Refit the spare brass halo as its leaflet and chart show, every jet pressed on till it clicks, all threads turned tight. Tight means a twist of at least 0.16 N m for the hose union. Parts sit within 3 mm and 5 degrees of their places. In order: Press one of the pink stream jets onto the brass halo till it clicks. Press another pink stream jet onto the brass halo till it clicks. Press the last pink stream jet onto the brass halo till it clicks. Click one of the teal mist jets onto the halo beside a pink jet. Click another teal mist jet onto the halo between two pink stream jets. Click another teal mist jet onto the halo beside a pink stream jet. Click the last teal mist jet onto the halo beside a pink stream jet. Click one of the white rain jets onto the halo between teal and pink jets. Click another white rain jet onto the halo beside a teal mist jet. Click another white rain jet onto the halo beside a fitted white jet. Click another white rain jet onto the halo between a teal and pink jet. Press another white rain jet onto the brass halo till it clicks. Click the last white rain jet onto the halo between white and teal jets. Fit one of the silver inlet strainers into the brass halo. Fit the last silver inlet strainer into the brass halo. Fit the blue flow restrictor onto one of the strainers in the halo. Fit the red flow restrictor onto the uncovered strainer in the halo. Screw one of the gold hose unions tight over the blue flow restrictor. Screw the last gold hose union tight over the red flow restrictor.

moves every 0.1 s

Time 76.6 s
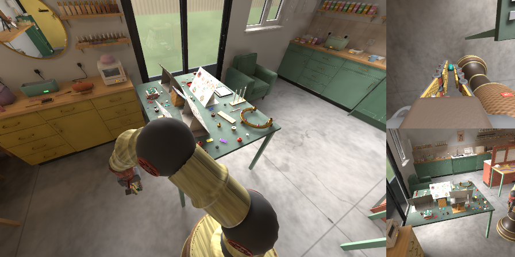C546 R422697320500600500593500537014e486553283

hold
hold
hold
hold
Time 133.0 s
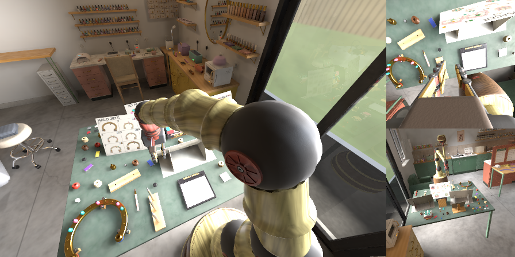C546 R459649342499600500598501519027e522535271

R550499532500508499500
R551499532501508499500
R551499532501508499500
R551499532501508499500
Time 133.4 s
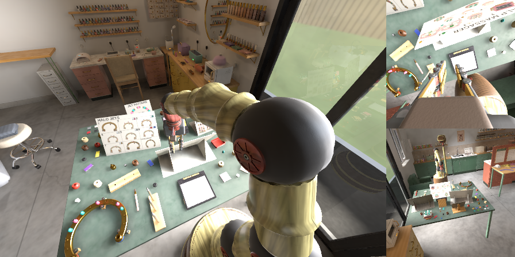C546 R479648356499600499600501507027e526535273

R551499532501508499500
R550499532501508499500
R550499532501508499500
R551500532501508498500
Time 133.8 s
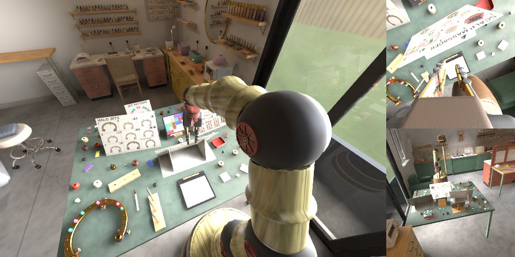C546 R500648369499600499600501496027e529536278

R551499532501508498500
R551499532500508499500
R551499532501509499500
R551500532501508499500
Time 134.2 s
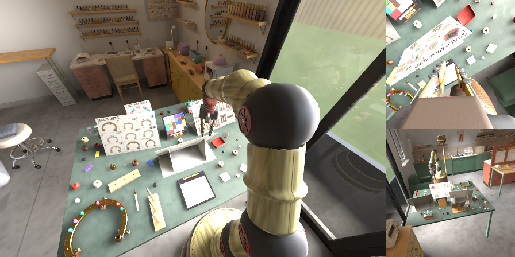C546 R520648382499600499599501484027e532537286

R550500531501508499500
R550499531501508499500
R549500532501508499500
R549502532500508499500
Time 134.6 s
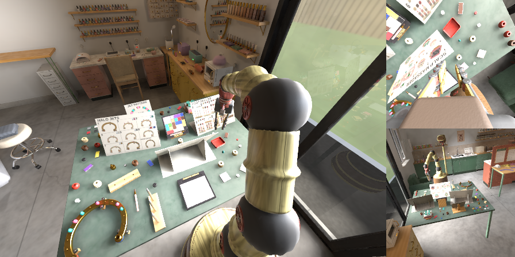C546 R538648393499600500596501474027e537541297

R546511529500508499500
R541524526501507499500
R530539518501505499500
R517549510
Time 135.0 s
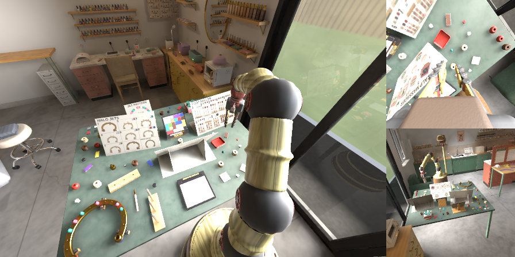C546 R557658405499600499593501463027e544548309

R506555504
R501557500
R499558499501500499500
R499559498
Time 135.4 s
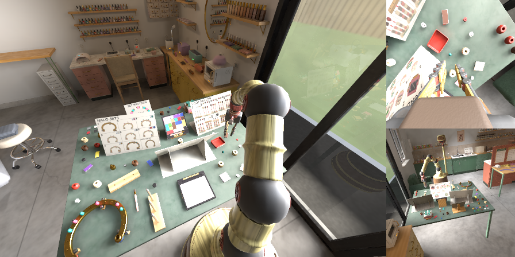C546 R559682407500600499593500462027e546556319

R499558499
R499558498
R499554498
R498548498
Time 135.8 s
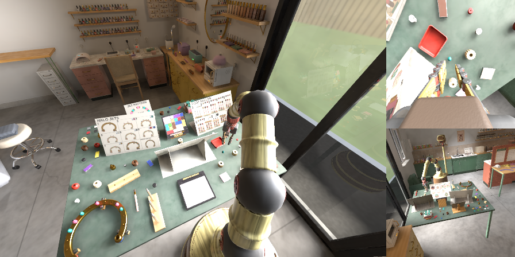C546 R559706406500600499593500462027e547567328

R498537499
R499525499
R499514499
R499509497
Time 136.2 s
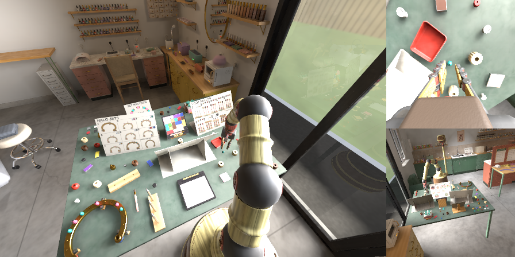C546 R559718407500600499593500462027e548574333

R499504498
hold
hold
R500498499
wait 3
R498498498
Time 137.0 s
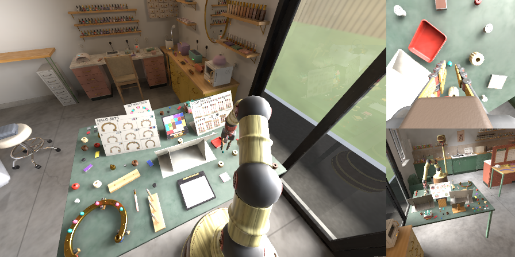C546 R559720406500600500593500462027e548575334

hold
hold
hold
R497509497
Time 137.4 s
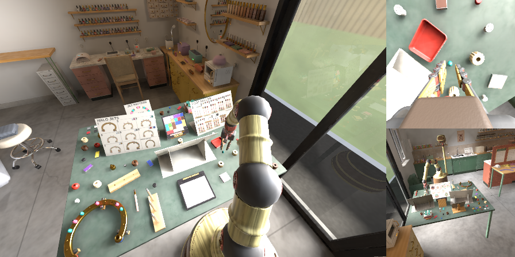C546 R559720406500600500593500462027e548574334

R495520496
R495525496
R497520499
R499514498
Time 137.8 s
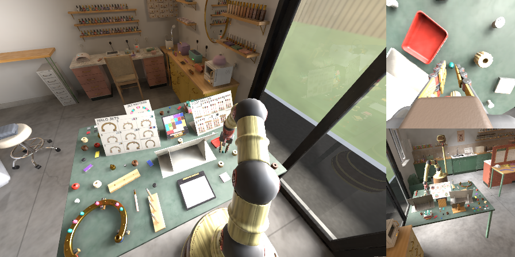C546 R557729406500600499593500462027e548580337

R500508498
R500502498
hold
R499498499
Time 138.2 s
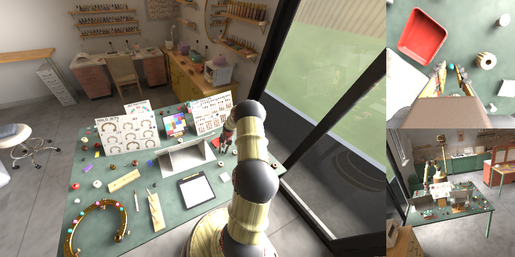C546 R557732405500600500593500462027e548581338

hold
R499498499500500500473
R500498499
hold
hold
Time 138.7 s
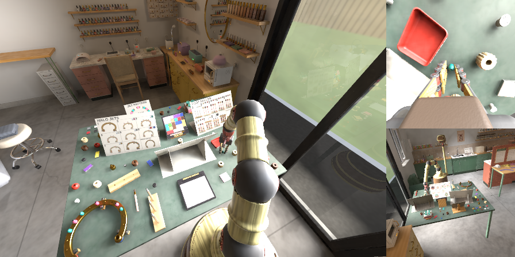C546 R557732405500600500593500462018e548582338

hold
hold
hold
hold
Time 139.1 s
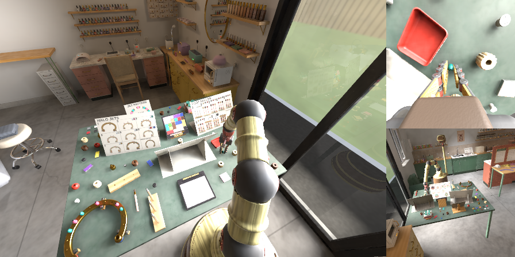C546 R557732405500600500593500462015e548582338

hold
hold
R499496499
R499486499
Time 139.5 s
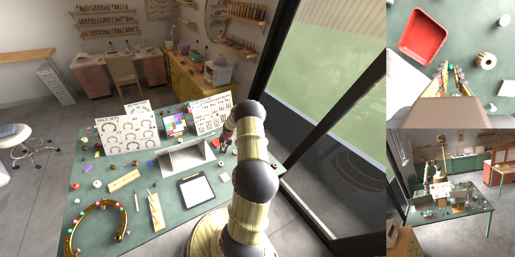C546 R557731405500600500593500462015e548581338

R500473499
R500460498
R500452498
R499446498
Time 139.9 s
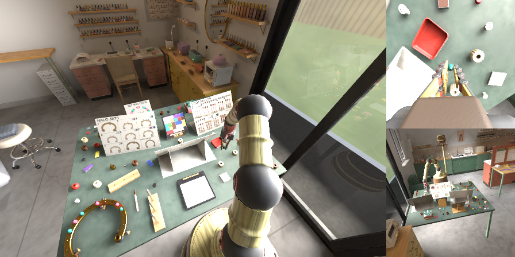C546 R557714405500600500593500462015e547572332

R499442499
R499441499
R500440499
R499440499
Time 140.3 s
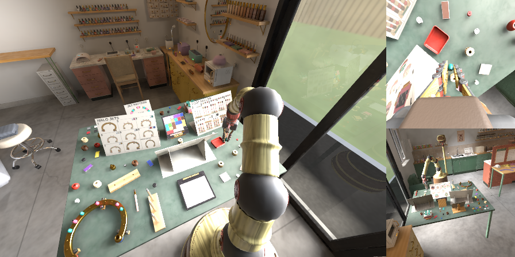C546 R557690405500600500593500462015e546560322

R498441498
R493441496500499500500
R488442493500497500500
R479446488499495500500
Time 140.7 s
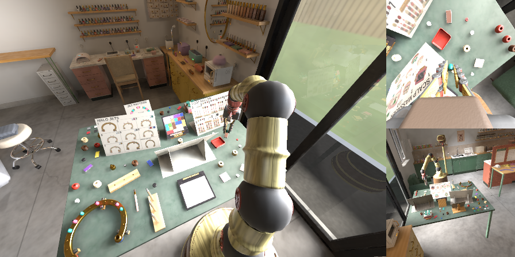C546 R555669404500600501593500464015e543550311

R472452484499493500500
R463460480499491500500
R457468477500490500500
R452478474500488500500
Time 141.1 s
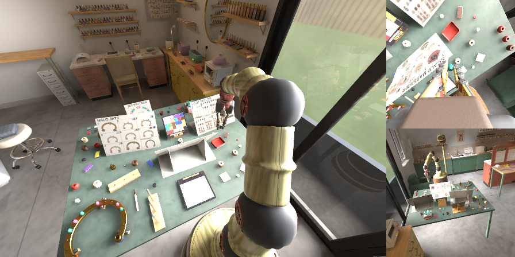C546 R538651396501600501597500478015e537542299

R450486472499487500500
R449493472499487501500
R448498472499487501500
R448500472499487501500
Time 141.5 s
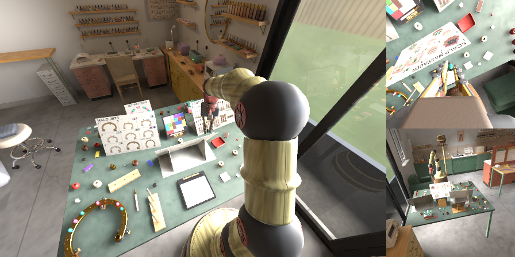C546 R520649386501600500600499494015e531539290

R448499471499487501500
R448499472500487501500
R448499472500488501500
R449499472499488501500
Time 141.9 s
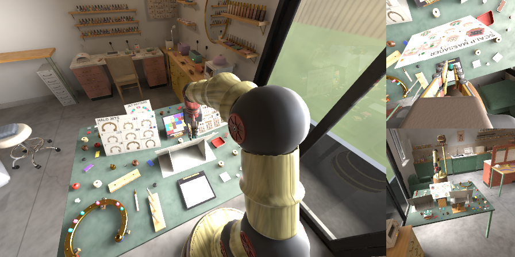C546 R495649374501600501599499514015e527537283

R449500472499487501500
R449500472500487501500
R449500472500487501500
R449499472499487501500
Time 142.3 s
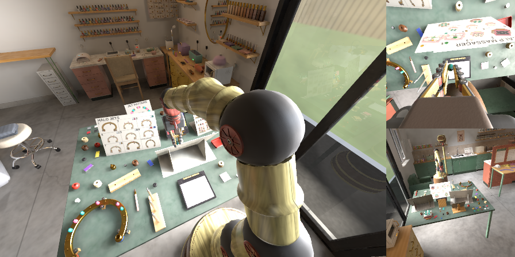C546 R474649362501600501595499532015e523536279

R449500472499487501500
R449500473499487501500
R449500473499487501500
R449499472500487502500
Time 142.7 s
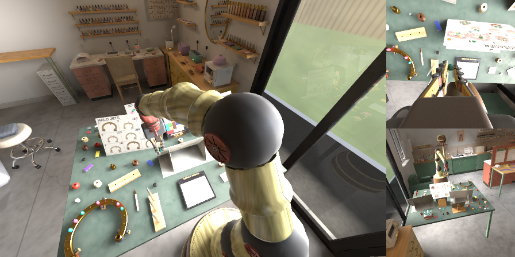C546 R455649352501600500588499547015e516537278

R450499472500487502500
R450499472500487501500
R449499472499487501500
R448499473499487501500
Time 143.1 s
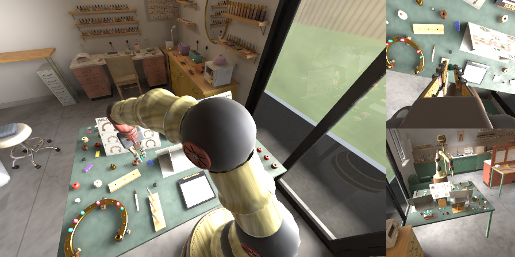C546 R431649339501600500576499565015e508539279

R449499473499487501500
R450500472500487501500
R450500472500487501500
R449500472500487501500
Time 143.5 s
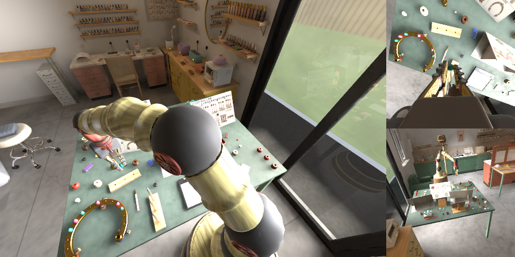C546 R413649330501600501565499576015e497542279

R449501473499487501500
R451508473499488501500
R453516474500488501500
R459527477500489501500
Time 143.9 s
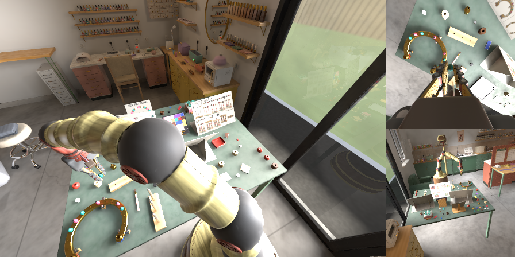C546 R389654318501600500548499588015e483549279

R466537481500491502500
R476547486500494502500
R485553491500496501500
R494556496
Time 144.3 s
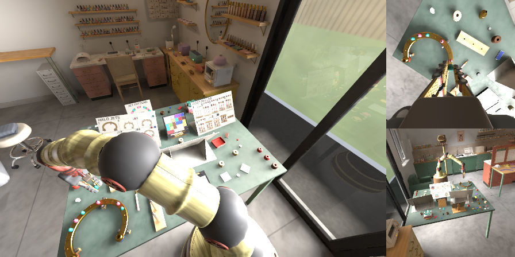C546 R380674313501600500541499591015e471558280

R499558499
R502558500
R503557500
R502551499
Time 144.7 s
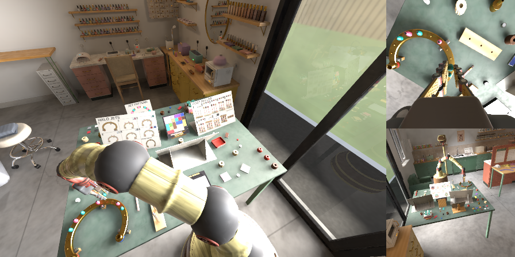C546 R380698312501600500541500591015e463568282

R502543499500500501500
R502531500
R502520500
R502510500
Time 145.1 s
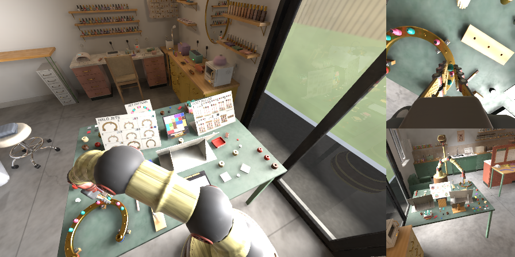C546 R380711312501600500541500591015e459575284

R502505499
R502502499
hold
hold
R501498500
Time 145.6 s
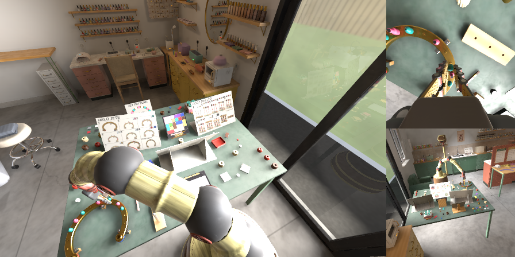C546 R380712312500600500541500591015e458576284

hold
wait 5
R503498500
hold
R503498500
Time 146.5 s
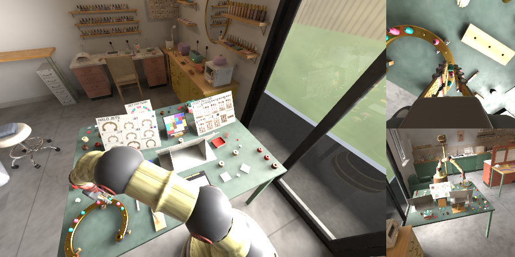C546 R380712313500600500541500591015e458576285

hold
hold
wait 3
R501507499
R501515499
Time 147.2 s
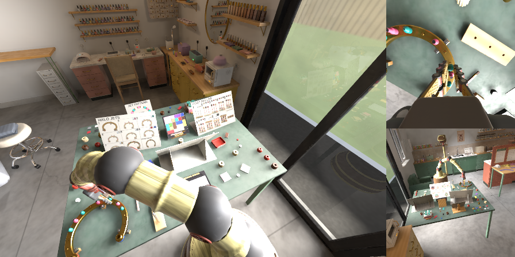C546 R380714313501600500541500591015e457577285

R501517498
R500511499
R501508499
R502507500
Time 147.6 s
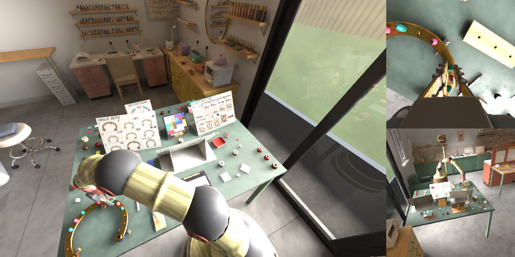C546 R380720312500600500541500591015e455581285

R501507500
R501511500
R501514500
R501516499
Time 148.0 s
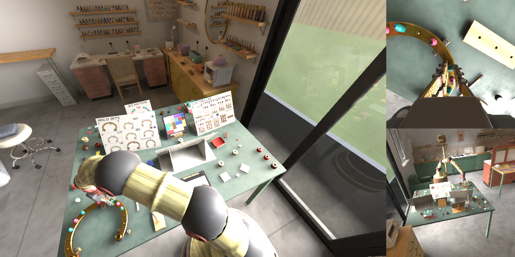C546 R379721313500600500541500591015e453582286

R502516499
R502512499
R502508499
R502504499
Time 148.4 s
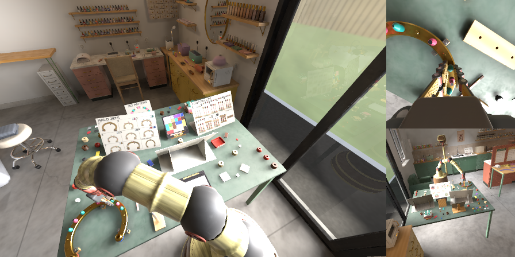C546 R378722313500600500541500591015e452583286

R502500499
R502497499
R502496499
hold
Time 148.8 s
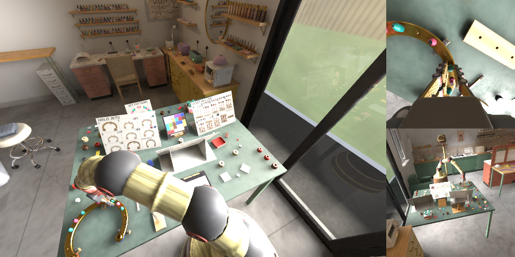C546 R380722312501600500541500591015e455582286

hold
R502496499500500500512
hold
hold
hold
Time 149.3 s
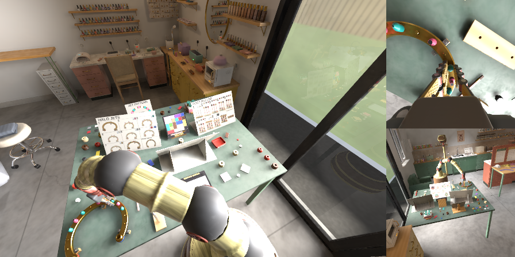C546 R381722312500600500541499591015e455581285

hold
hold
hold
hold
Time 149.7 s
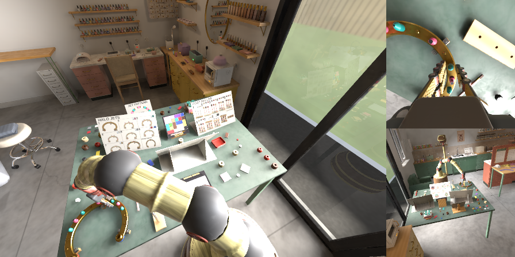C546 R380721312501600500541499591027e455581285

R501492500
R501480500
R501465500
R502454499
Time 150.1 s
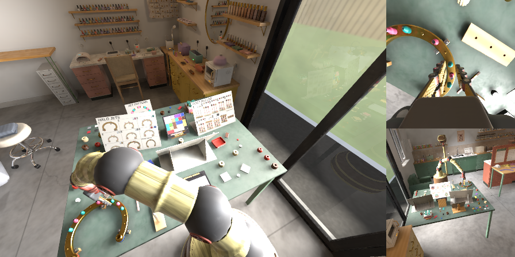C546 R380712312500600500541500591027e458577284

R502446499500500500505
R502443499
R501442500
R501443500
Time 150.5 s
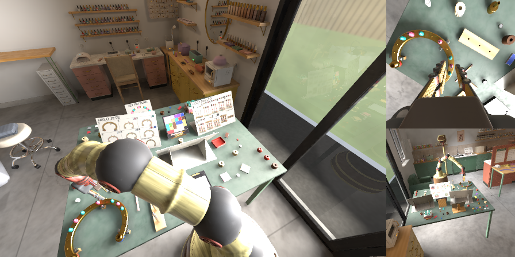C546 R380688312500600500541500591027e465566282

R502443501
R505443502
R510444507500502500500
R516446512500503500500
